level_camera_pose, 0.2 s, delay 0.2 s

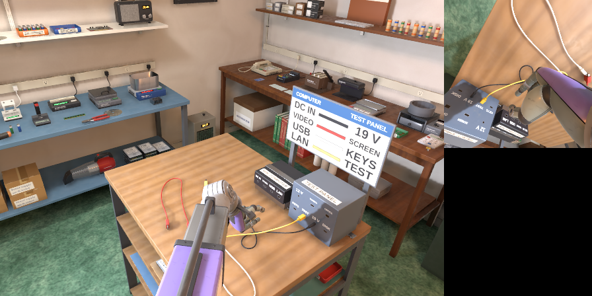R 130 690 768, 75 26 61, -27 96 -8, 8, tips 15 29 122, 15 67 123, 6 36 87, -9 31 78, -18 32 70. Base. Camera 825, 1 50 86, 100 -2 0
R533672442575526561473596492008t500500500i500500500m500500500r500500500l500500500 B500500500

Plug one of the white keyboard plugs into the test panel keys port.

R513679445539563568434570474000m500500501
